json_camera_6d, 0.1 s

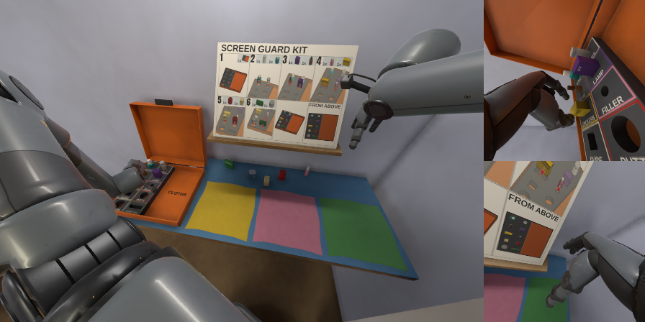R 328 -76 460, 0 74 67, 57 -55 61, 96, tips 17 -13 122, 29 106 123, 6 107 125, -18 107 121. L -492 69 739, -65 44 62, 0 82 -57, 19, tips 17 -22 124, 26 -71 125, 6 -44 75, -13 -40 66. Base. Head 35 42. Camera 628, 0 -74 -67
{"right": {"position": [0.328, -0.076, 0.460], "rotation": [-0.819, -0.383, 0.426, 0.573, -0.549, 0.609], "gripper": 0.096, "thumb": [0.017, -0.013, 0.122], "index": [0.029, 0.106, 0.123], "middle": [0.006, 0.107, 0.125], "ring": [-0.018, 0.107, 0.121]}, "left": {"position": [-0.492, 0.069, 0.739], "rotation": [0.759, 0.374, 0.532, -0.001, 0.819, -0.574], "gripper": 0.019, "thumb": [0.017, -0.022, 0.124], "index": [0.026, -0.071, 0.125], "middle": [0.006, -0.044, 0.075], "ring": [-0.013, -0.040, 0.066]}, "base": [0.000, 0.000, 0.000], "head": [0.611, 0.733]}

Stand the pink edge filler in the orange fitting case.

{"right": {"position": [0.329, -0.076, 0.460], "rotation": [-0.819, -0.384, 0.426, 0.573, -0.549, 0.609], "gripper": 0.096, "thumb": [0.017, -0.013, 0.122], "index": [0.029, 0.106, 0.124], "middle": [0.006, 0.107, 0.125], "ring": [-0.018, 0.107, 0.121]}, "left": {"position": [-0.471, 0.061, 0.726], "rotation": [0.740, 0.438, 0.510, -0.087, 0.815, -0.573], "gripper": 0.019, "thumb": [0.016, -0.022, 0.124], "index": [0.026, -0.071, 0.125], "middle": [0.006, -0.044, 0.075], "ring": [-0.013, -0.040, 0.066]}, "base": [0.000, 0.000, 0.000], "head": [0.610, 0.733]}
